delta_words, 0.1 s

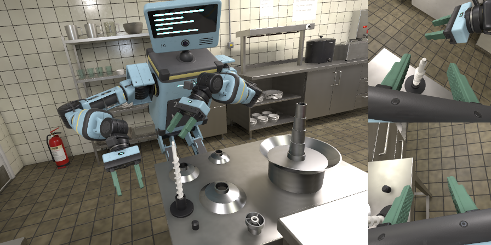R -204 390 510, 29 71 -64, -91 0 -40, 56. L -52 263 618, -62 63 -47, -62 -1 79, 59. Base. Camera 568, -4 35 93, 99 10 0

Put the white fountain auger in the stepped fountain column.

R right 0 L left 6 down 20 near 8 tipaway 0 close 18 B500500500
